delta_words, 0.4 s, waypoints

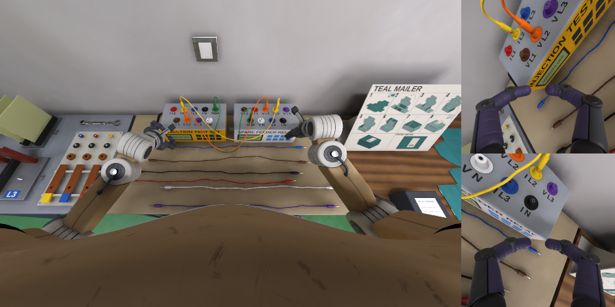R 277 528 387, 12 80 58, 81 -42 41, 21, tips 0 -19 130, 0 18 131. L -265 538 368, -2 72 69, 57 58 -59, 21, tips 0 19 130, 0 -18 130. Base. Head 0 63. Camera 671, 0 89 45, 100 0 0

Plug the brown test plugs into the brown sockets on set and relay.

R right 39 down 36 near 50 tipnear 21 ccw 15 tipright 12 open 1i500500500 L left 43 down 33 near 32 tipnear 18 cw 4 tipleft 17 close 1t500500500i500499501 B500500500 E499499
